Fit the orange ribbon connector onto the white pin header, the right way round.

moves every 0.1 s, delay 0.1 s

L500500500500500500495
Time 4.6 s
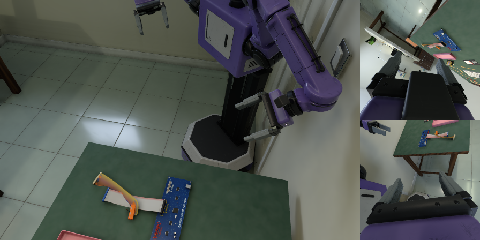C548 R472619477523560424403521487094e469599601 L543635370423563509515532406094e552563432

L495503497496502499500
L487509492489505497489
L475516484479509493500
L462523477470514489491e452526510
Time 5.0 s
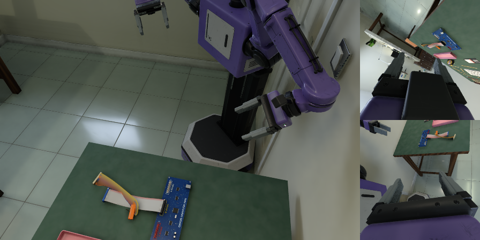C548 R472619477523560424403521486094e469599601 L541636369424565508513526404079e551564432

L452527473464517486500e443536515
L444530471461520484500e439543520
L452525476467517487500e458531519
L467517485478511491500e488507513
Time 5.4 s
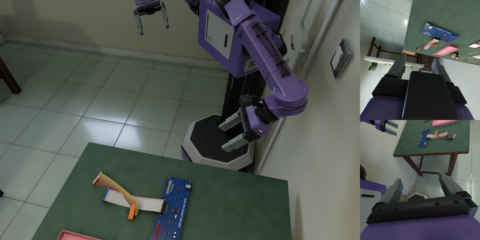C548 R472619477523560424403521487094e469599601 L525645359436576493493486401070e532576437

Le517483506
Le537469500
Le547465496
L501499500e552467494
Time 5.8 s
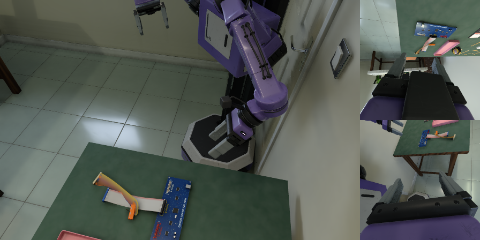C548 R472619477523560424403521486094e469599601 L521648358438578489489477403070e539569438

L495501498498502498491e547473493
L479508491488508493500e518490497
L460516483478514487491e485508503
L444523477470519482500e458524509
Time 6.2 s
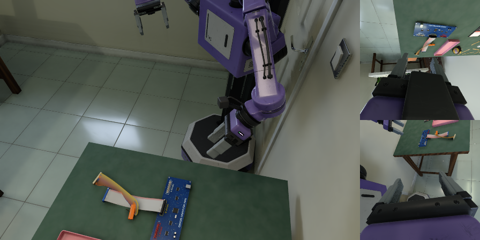C548 R473619477523560424403520487094e469599601 L517649356441579486482470407052e547564437

L436527476468521479491e452530509
L433529476468523477500e458531505
L434529476468523476488e465530500
L435530476469524475500e468532496
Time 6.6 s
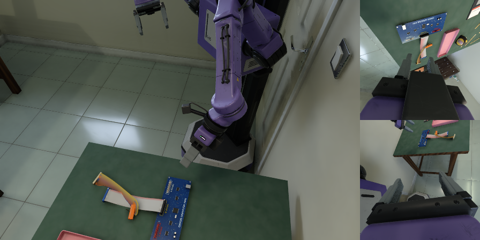C548 R472619477523560424403521487094e469599601 L498658348455585471452450428031e534573438

L436530475469524474500e467536494
L436532476471525472500e464544493
L438534476471525470500e462553494
L442536476473525468500e462562494
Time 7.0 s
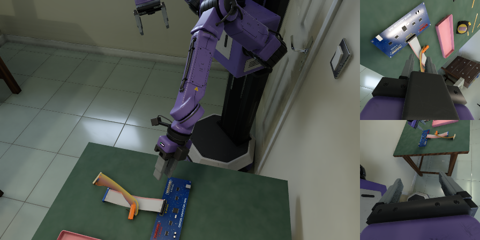C548 R472619477523560424403521487094e469599601 L479667340470584454423451460031e524585436

L447538476474524467500e463573495
L453540476475524465500e467582494
L459542478477522465500e475585490
L468539483480519468500
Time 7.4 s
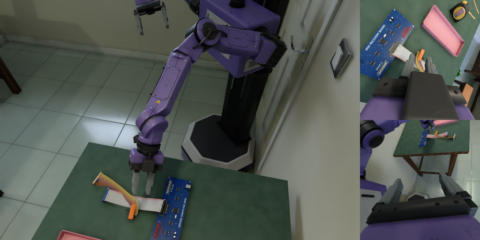C548 R472619477523560424403520487094e469599601 L466677333484579440405472488031e516601434

L477533487485515474500
L487522492490510483500
L494512496
hold
